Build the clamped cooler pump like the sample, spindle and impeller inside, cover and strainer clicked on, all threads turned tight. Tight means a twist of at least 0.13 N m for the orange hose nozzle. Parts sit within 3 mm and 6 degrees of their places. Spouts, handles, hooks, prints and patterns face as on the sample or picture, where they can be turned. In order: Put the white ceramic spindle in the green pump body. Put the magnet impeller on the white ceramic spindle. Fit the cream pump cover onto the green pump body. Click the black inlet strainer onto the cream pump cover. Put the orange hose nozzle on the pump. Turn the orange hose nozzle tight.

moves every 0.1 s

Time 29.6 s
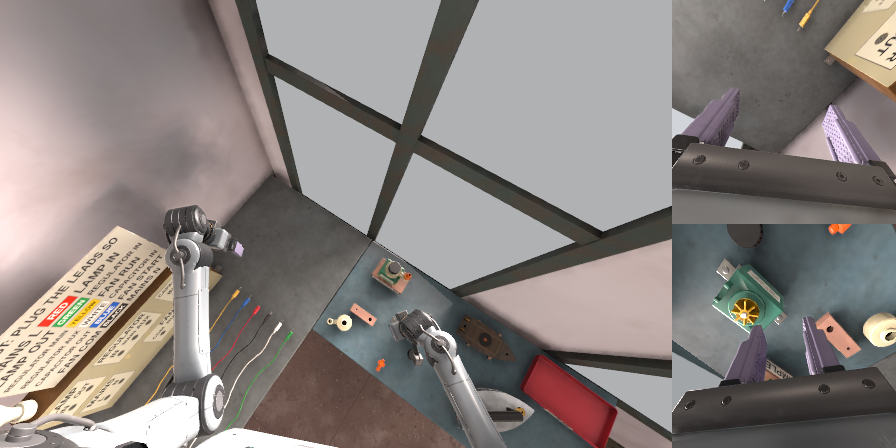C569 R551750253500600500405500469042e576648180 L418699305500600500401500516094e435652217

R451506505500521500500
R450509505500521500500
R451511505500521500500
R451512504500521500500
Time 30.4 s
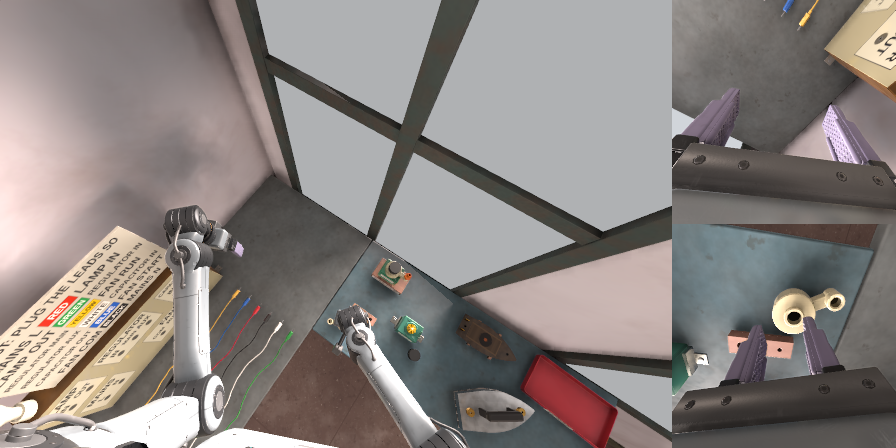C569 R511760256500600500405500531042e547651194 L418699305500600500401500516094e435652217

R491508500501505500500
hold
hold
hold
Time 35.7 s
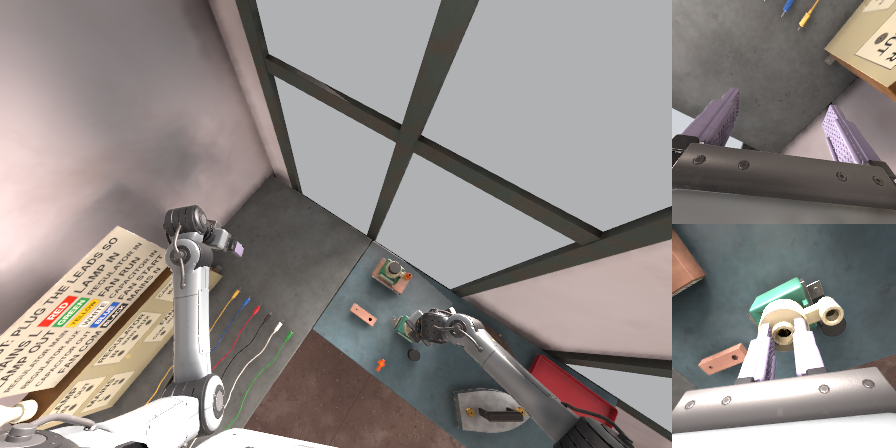C569 R567751252500600500564499423024e605637202 L418699305500600500401500516094e435652217

R500512498
R500516497501500502500
R500520497
R500520496
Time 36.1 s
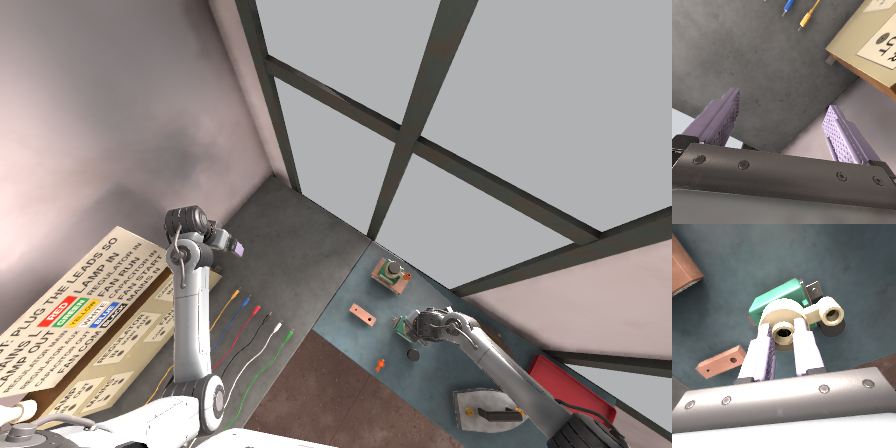C569 R566752252503600498564497423024e604638203 L418700305500600500401500516094e435652217

R498500500500500500500
hold
L500499500
hold
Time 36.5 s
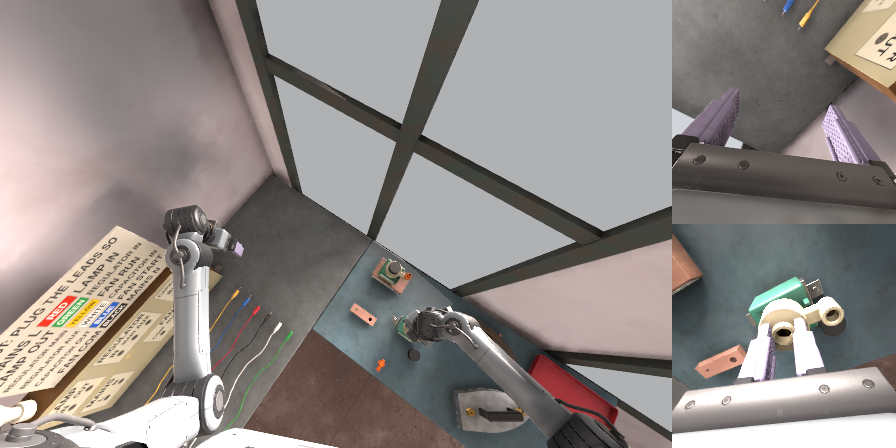C569 R566752252503600498564497423024e604637203 L418699305500600500401500516094e435652217

R500499500
hold
R501498499501500501500 L500500500
R502497499502499503500
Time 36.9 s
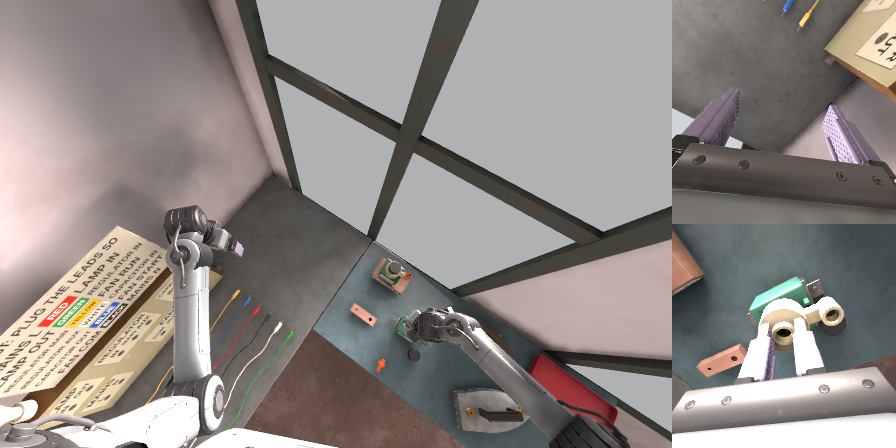C569 R566751252502600499564498424024e605637202 L418699305500600500401500516094e435652217

R502500499
R501503500
R499505500
R499507500
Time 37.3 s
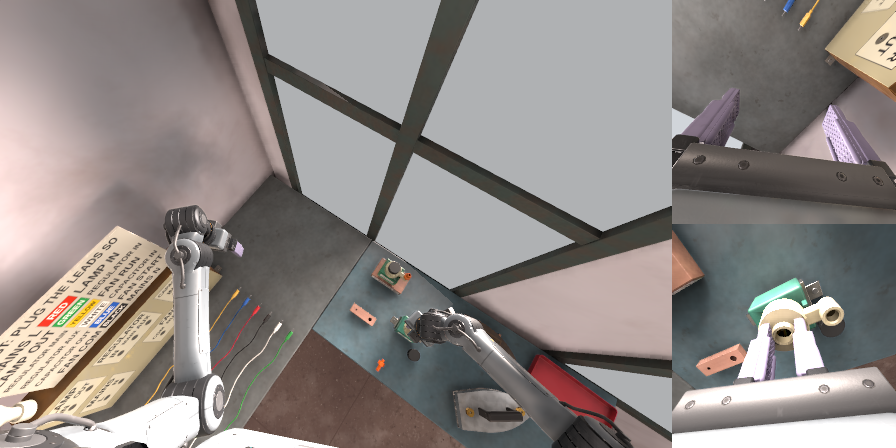C569 R567752252501600499565498424024e605637202 L418699305500600500401500516094e435652217

hold
hold
R499503499
R499499499
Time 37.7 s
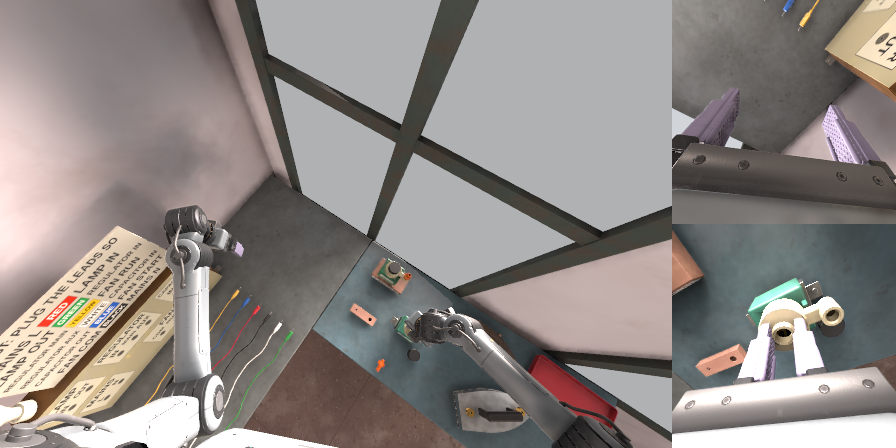C569 R567751252501600500565499424024e605637202 L418699305500600500401500516094e435652217

R499500499
R499503499
R499505499
R500506499
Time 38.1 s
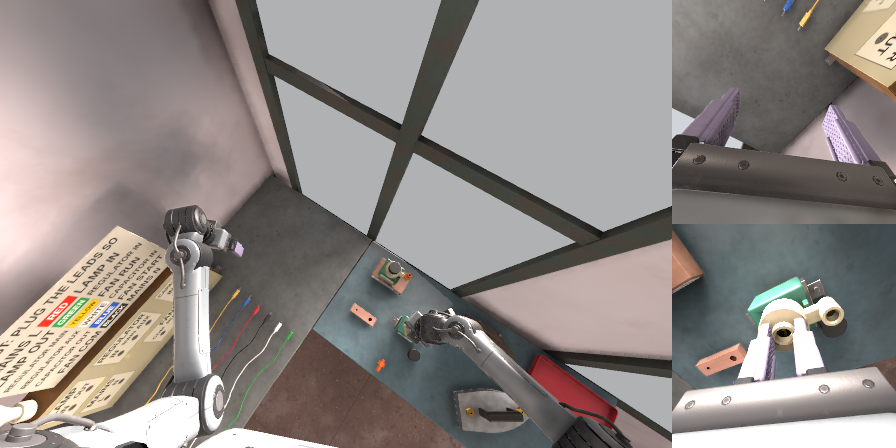C569 R566753251500600500565500424024e605637202 L418699305500600500401500516094e435652217

R500507498
R500509498
R500509497
hold
hold
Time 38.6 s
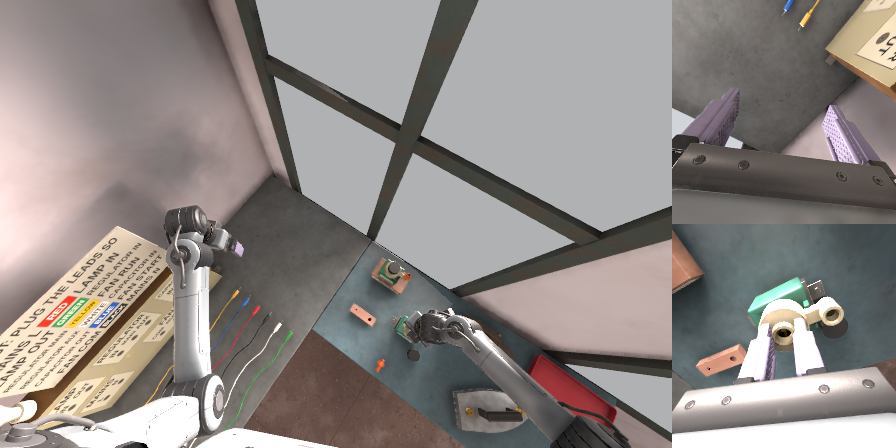C569 R566753252500600500565500424024e605637202 L418700305500600500401500516094e435652217

R500503498
R500499499
R500498500
R500497500
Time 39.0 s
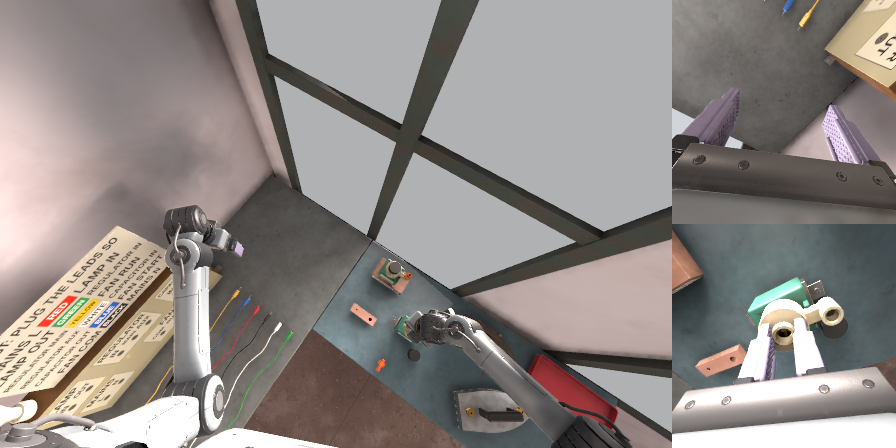C569 R566753252500600500565500424024e605637202 L418699305500600500401500516094e435652217

hold
hold
R500500500
hold
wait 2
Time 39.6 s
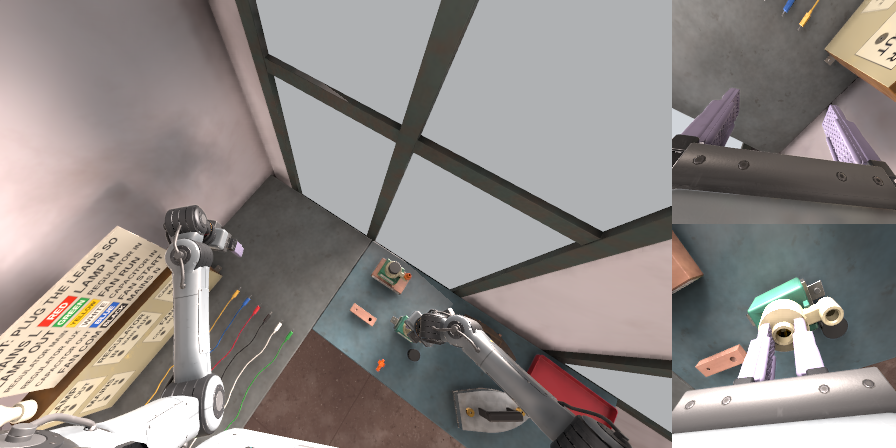C569 R566753252500600500565500424024e605637202 L418699305500600500401500516094e435652217

R500500500500500500514
hold
hold
hold
hold
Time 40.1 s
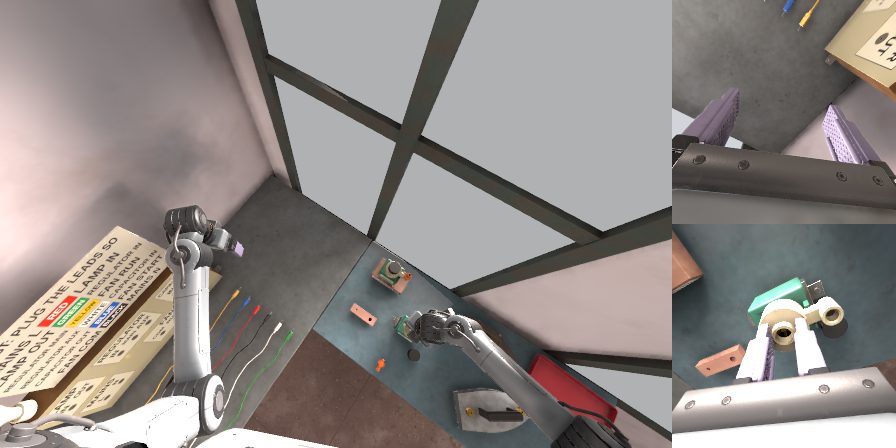C569 R566753252500600500565500424034e605637202 L418699305500600500401500516094e435652217

hold
hold
hold
R500489499
R501479495500500500519
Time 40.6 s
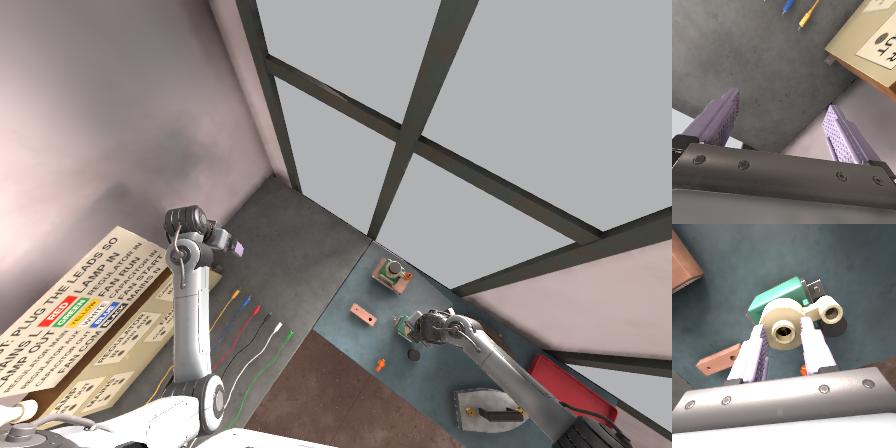C569 R566751252500600500565500424038e606636201 L418699305500600500401500516094e435652217

R504479480500497500500
R506486465500493500500
R507501457500491500500
R507517459500489500500
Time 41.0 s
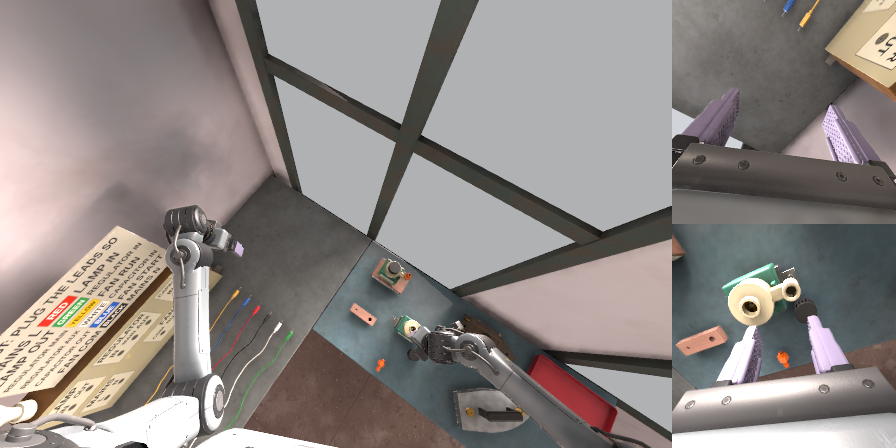C569 R569746238500600500571500430057e614630194 L418699305500600500401500516094e435652217

R504533473500489500500
R502541488500490500500
R500536497500492501500
R500525498500494500500
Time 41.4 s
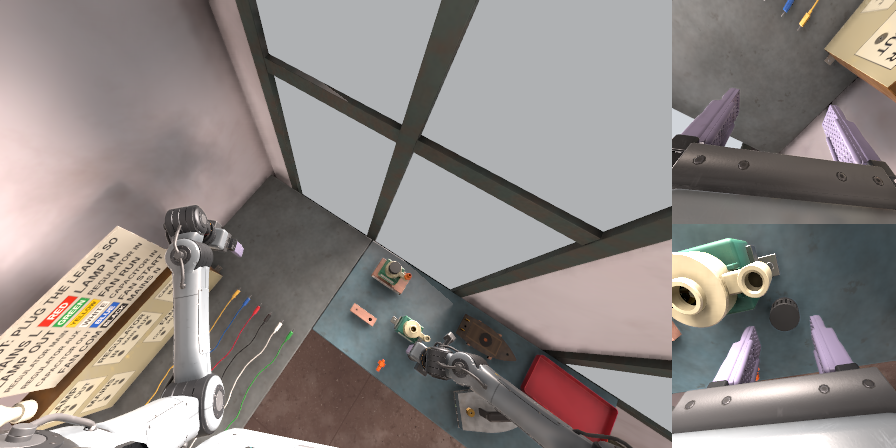C569 R570761230500600500581500442057e609634195 L418699305500600500401500516094e435652217

R501512499
hold
R501500500
hold
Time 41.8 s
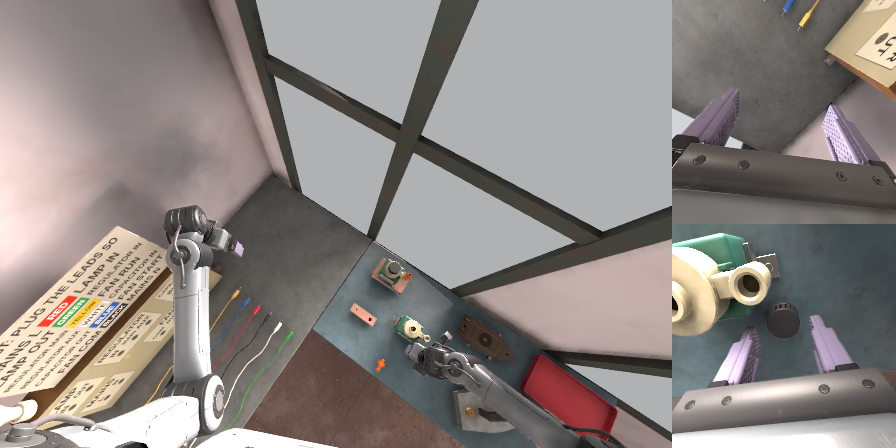C569 R570764230500600500583500444057e607636196 L418699305500600500401500516094e435652217

R500502500
R500509501
R500516501
R499517501
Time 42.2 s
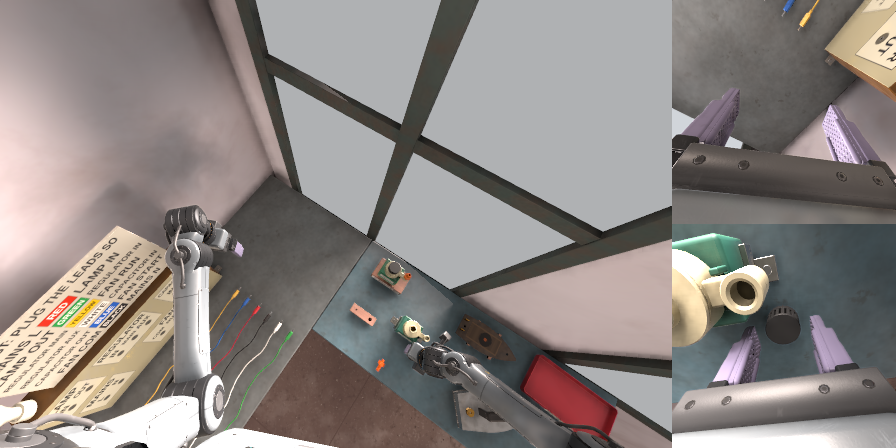C569 R570768230500600500583500444057e604638197 L418699305500600500401500516094e435652217

R500514501
R501507501
R500502500
hold
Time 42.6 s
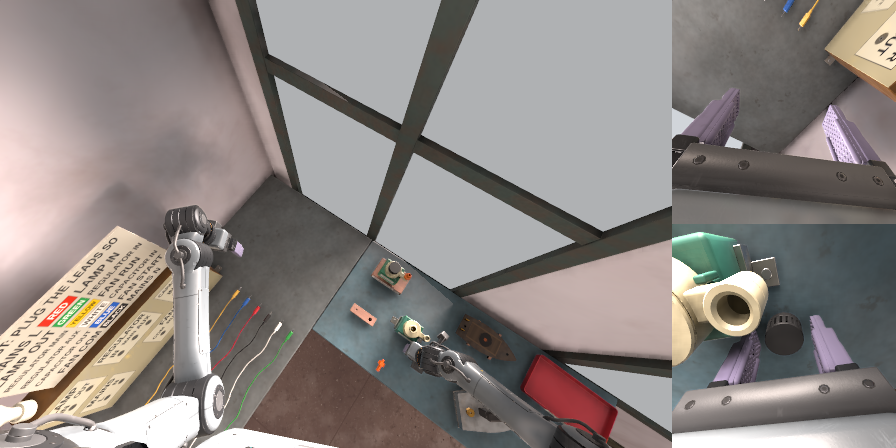C569 R570772231500600500583500444057e601639198 L418699305500600500401500516094e435652217

R500500499500500500474
hold
hold
hold
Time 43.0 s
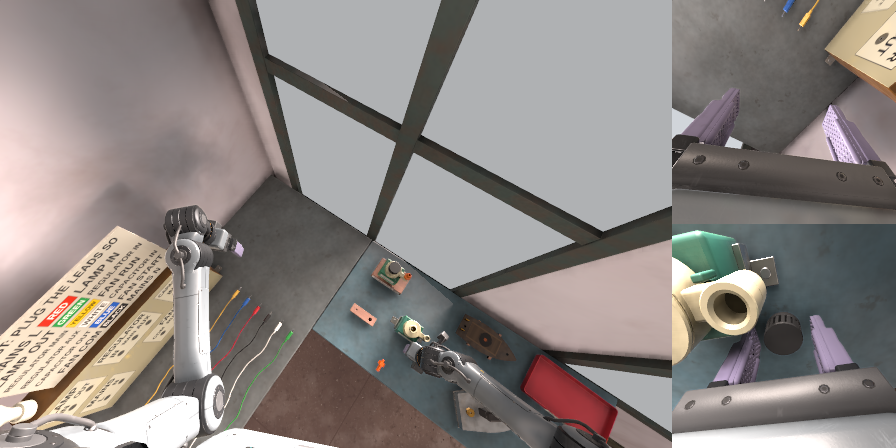C569 R570772230500600500583500444050e601639198 L418699305500600500401500516094e435652217

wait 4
R500500500500500500492
hold
hold
R500490500
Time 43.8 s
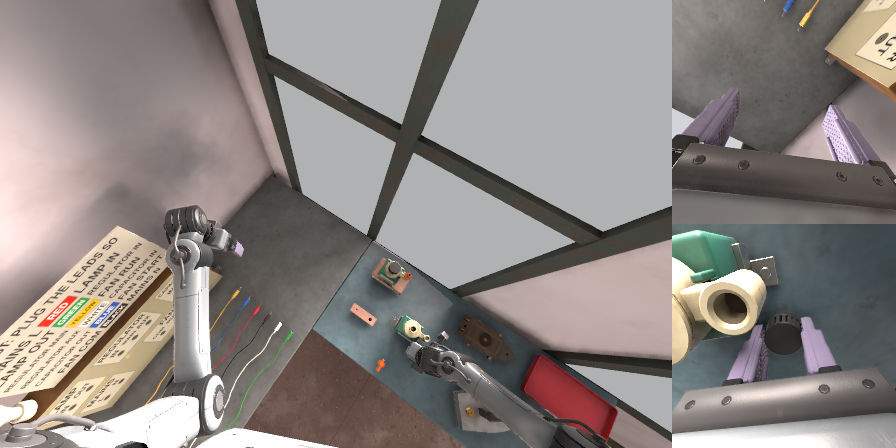C569 R570772230500600500583500444038e601639198 L418699305500600500401500516094e435652217

R500478501
R500465502500502500500
R499454505500504501500
R498449511500505501500
